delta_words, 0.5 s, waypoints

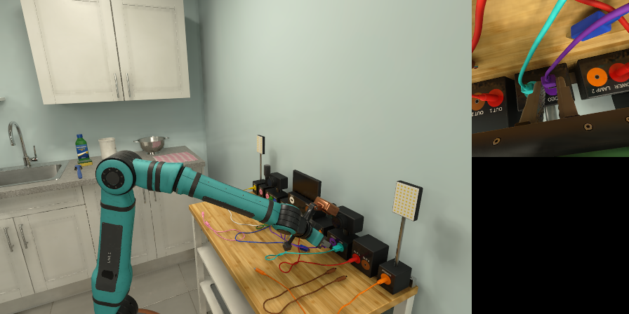R 311 572 837, 70 63 33, -42 0 91, 18. Camera 1482, -1 27 96, 100 3 0

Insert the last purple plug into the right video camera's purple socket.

R right 13 up 1 away 6 tipaway 0 close 8
